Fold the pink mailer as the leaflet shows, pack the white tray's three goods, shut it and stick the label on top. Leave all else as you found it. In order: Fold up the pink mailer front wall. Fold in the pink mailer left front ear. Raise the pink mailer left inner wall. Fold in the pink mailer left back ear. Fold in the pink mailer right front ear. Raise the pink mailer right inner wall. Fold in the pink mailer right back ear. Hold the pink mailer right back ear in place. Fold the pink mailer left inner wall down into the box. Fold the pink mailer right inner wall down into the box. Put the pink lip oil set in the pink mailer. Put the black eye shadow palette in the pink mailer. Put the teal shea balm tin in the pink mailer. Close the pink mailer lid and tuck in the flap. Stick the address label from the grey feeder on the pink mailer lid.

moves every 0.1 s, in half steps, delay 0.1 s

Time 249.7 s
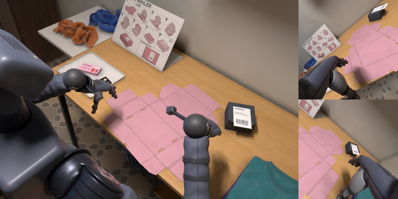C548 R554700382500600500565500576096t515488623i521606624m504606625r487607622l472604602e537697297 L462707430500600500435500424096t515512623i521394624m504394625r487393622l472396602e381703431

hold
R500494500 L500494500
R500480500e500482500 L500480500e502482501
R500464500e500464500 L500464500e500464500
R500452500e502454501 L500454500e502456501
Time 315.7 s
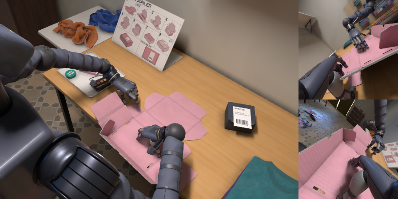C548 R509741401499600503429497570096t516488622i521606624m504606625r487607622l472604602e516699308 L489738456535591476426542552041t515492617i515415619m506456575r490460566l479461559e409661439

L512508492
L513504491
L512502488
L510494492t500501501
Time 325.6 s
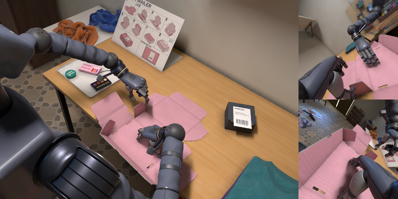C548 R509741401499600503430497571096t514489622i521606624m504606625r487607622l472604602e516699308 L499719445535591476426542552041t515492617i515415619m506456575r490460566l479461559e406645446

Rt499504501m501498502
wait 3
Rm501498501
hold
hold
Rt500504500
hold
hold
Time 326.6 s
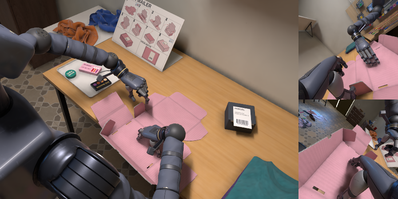C548 R509741401498600503429497571096t515489622i521606624m504606626r487607622l472604602e517699308 L499719445535591476426542552041t515492617i515415619m506456575r490460566l479461559e406645446

Rt500503501m501498500
hold
hold
hold
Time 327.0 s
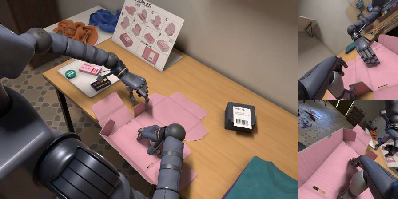C548 R509741401499600503429497571096t515488622i521606624m504606625r487607622l472604602e517699308 L499719445535591476426542552041t515492617i515415619m506456575r490460566l479461559e406645446

Rm501499501
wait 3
Rt500504501
Rm501499502
Rt501503501
hold
hold
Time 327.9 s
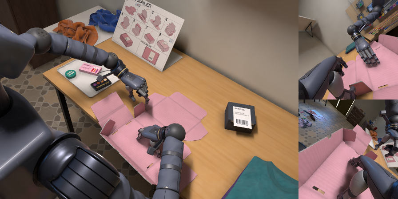C548 R509741401498600503429497571096t515489622i521606624m504606626r487607622l472604602e517699308 L499719445535591476426542552041t515492617i515415619m506456575r490460566l479461559e406645446

hold
hold
Rt501504501
Rm500500501
Rm500500501
Rm500500499
Rm500500499
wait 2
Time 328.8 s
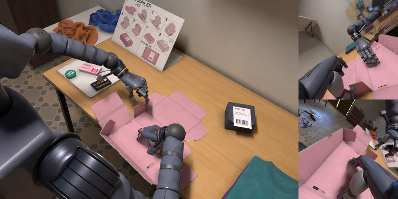C548 R509741401499600502429498570096t515489623i521606624m504606625r487607622l472604602e517699308 L499719445535591476426542552041t515492617i515415619m506456575r490460566l479461559e406645446

Rm500500501
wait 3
Rm501500501
hold
hold
Rm500500501
Rt502503500
hold
Rm500500501
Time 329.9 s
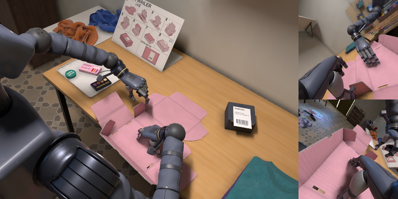C548 R510741401499600503429497570096t515489622i521606624m504607625r487607622l472604602e517699308 L499719445535591476426542552041t515492617i515415619m506456575r490460566l479461559e406645446

Rt502503501
hold
hold
hold
Rm500500501
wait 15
R500484496 L489490480508504512500
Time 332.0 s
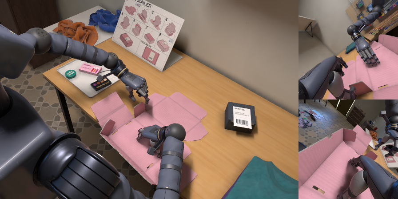C548 R509741401499600503429497570096t515489622i521606624m504606626r487607622l472604602e517699308 L499719445535591476426542552041t515492617i515415619m506456575r490460566l479461559e406645446

R498448495m501500500 L477478459518508523500
R501416494504504502500t500499500m500500499 L469470451521508527500
R499410482506508505500t499497500 L467472446521508527500
R501424463512514508500 L471476437521508527500
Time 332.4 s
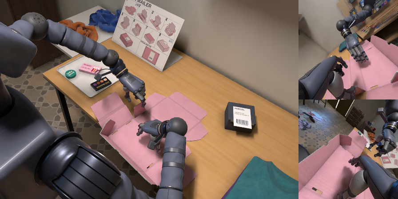C548 R509726399497600504431495572096t516490623i521606624m504606625r487607622l472604602e520697305 L493714436516598488423520561041t515492617i515415619m506456575r490460566l479461559e406626448

R501444448517522512500t499498500e485502421 L479484429520506524500e537416481
R503460440520526513500e469504403 L494502421514504517500e543448478
R502468437522526514500e459500396 L506520417507504510500e547484479
R502474437522526514500e450496396 L512546433502502505500e538528489
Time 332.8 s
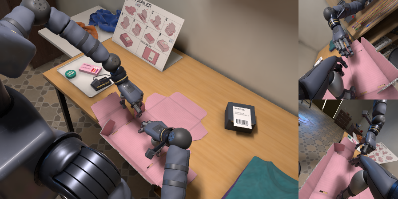C548 R510717389491598518444480580096t516488623i521606624m504607625r487607622l472604602e517697292 L490713422503600498424504565041t515492617i515415619m506456575r490460566l479461559e412614445

R501476439522528514500 L511568457e523564497
R500476441520528513500 L507584479
R500476445518524513500 L502584495
R500486465512514508500 L500554500e489570504
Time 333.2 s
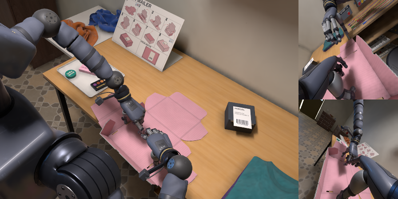C548 R510710376486592536464462585096t516488623i521606624m504607625r487607622l472604602e505696270 L492729414501600498424502565041t515492617i515415619m506456575r490460566l479461559e418625443

hold
hold
R499502502499500502500
hold
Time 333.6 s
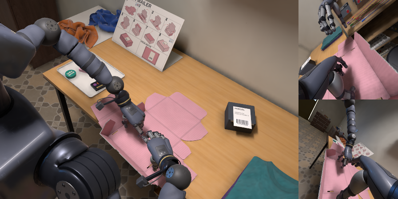C548 R510709373485591540468458585096t516488623i521606624m504607625r487607622l472604602e499694264 L492733414502600498424502565041t515492617i515415619m506456575r490460566l479461559e417633444

hold
hold
L498500499
L497500497
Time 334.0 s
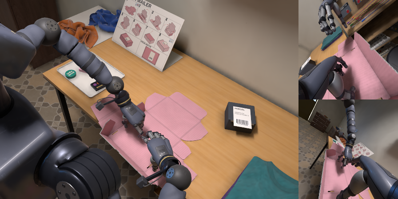C548 R510709373485591540469458585096t516488623i521606624m504607625r487607622l472604602e499695264 L492733414502600498424502565041t515492617i515415619m506456575r490460566l479461559e417633444

hold
L500498500
hold
hold
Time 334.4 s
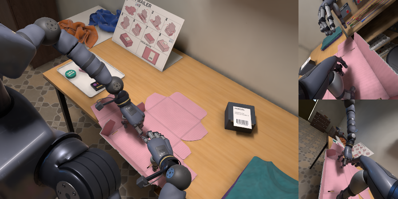C548 R510709373485591540469458585096t516488623i521606624m504607625r487607622l472604602e499695264 L492733413502600498424502565041t515492617i515415619m506456575r490460566l479461559e417633444

Li500498501
Lt501505503i501494504m499500511
Lt503511506i504486506m499486534
Lt500517506i507486506m499463547
Lt498514503i506490503m501443538
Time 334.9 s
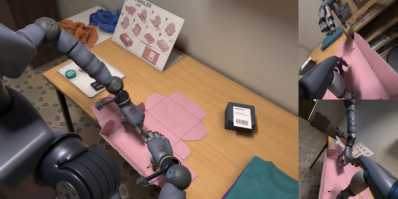C548 R510709373485591540469458585096t516488623i521606624m504607625r487607622l472604602e499695264 L492733413502600498424502565057t517500622i517404624m505452598r490460566l479461559e417633444

Lt499509500i505497501m501456517
Lt500504499i502497499m501473502
Lm501488499
hold
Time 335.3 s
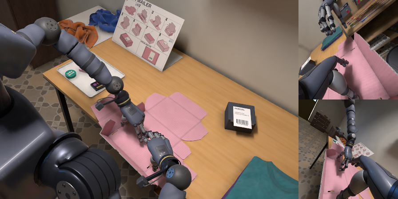C548 R510709373485591540469458585096t516488623i521606624m504607625r487607622l472604602e499695264 L492733413502600498424502565096t515512623i523398625m506397625r490460566l479461559e417633444

Rm500499500
Ri498500500m500485500r500492501l500499501 Lm500499500
Ri496499500m500453485r500462496l502480507
Ri495499500m501444465r502437471l505448499
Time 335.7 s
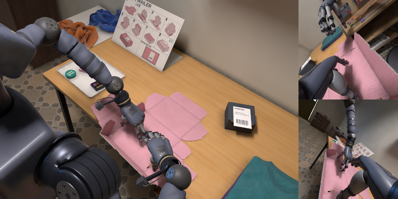C548 R510709373485591540469458585094t516488623i519606624m504587624r487594623l472600605e499695264 L492733413502600498424502565096t515512623i523398625m507394625r490460566l479461559e417633444

Rm502457453r502446450l507437471
Ri498500500m502482464r502473451l505458452
Rm501495482r501495472
Rl500500484
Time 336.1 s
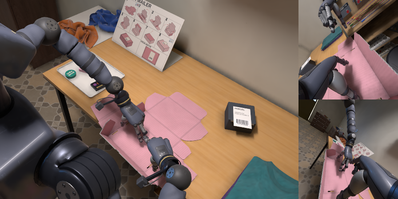C548 R510709373485591540469458585072t515488623i516605624m506544577r489540572l479538570e499695264 L492733413502600498424502565096t515513623i523398625m507394625r490460566l479461559e417633444

Rl501500498
R494508493502502496500t500513501i500492501r500500498l501500497 L500512500
R486520478501506492500t500516500i500489502 L500534500
R479530469500508491500t500515498i500488501r500500499 L498542499
